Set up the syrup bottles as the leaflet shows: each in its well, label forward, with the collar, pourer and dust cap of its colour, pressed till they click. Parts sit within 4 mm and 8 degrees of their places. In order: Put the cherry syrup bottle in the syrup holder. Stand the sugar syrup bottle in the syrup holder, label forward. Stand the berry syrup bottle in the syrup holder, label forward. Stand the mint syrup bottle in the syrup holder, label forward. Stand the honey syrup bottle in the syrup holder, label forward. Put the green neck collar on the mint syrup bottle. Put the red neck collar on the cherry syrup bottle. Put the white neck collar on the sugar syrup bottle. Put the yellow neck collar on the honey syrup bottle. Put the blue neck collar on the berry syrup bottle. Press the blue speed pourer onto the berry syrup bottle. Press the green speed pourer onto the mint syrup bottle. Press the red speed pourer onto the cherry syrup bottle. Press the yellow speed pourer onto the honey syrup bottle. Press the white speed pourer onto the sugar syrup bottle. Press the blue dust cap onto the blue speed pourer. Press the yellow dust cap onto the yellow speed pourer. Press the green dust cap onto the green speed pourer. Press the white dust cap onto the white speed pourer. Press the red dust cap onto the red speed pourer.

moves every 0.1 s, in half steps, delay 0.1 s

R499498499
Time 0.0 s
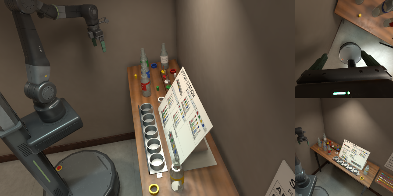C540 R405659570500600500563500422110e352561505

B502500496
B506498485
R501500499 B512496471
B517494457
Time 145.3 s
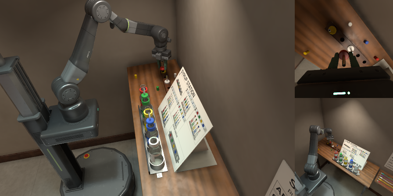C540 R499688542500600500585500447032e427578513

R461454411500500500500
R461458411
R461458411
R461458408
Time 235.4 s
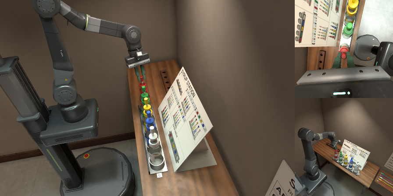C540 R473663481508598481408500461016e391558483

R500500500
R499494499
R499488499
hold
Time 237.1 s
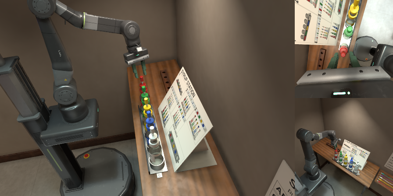C540 R472654479510598484415500447035e383557480

R468456448501426501500
R467468449500422503500
R469476452500422503500
R468478451500422503500
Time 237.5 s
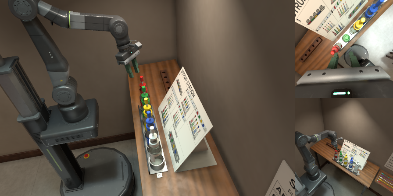C540 R465646467516599494463500407035e370557476

R465478445500422503500
R463480442500426503500
R464492446500444503500
R469502455499464501500
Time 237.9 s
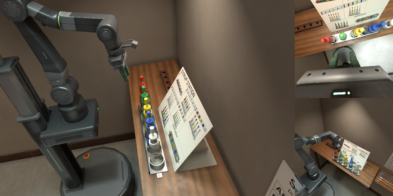C540 R458643456516599502506501400035e363557477

R483504472499482501500
R493502490
hold
hold
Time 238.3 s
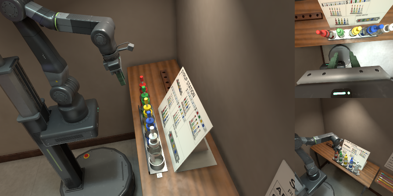C540 R455644453515599503514501401035e363557478

hold
hold
R501500501
hold
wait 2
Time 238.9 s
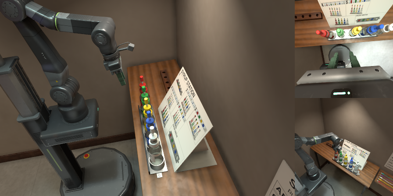C540 R456644453515599503514500401035e363557478

R500500500
hold
hold
hold
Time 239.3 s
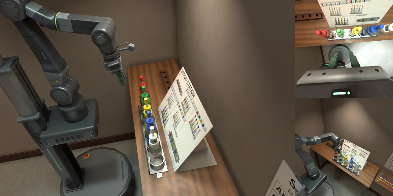C540 R456644453515599503514500401035e363557478

hold
hold
hold
hold
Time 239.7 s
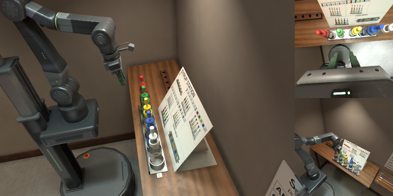C540 R456644453515599503514500401035e363557478

done
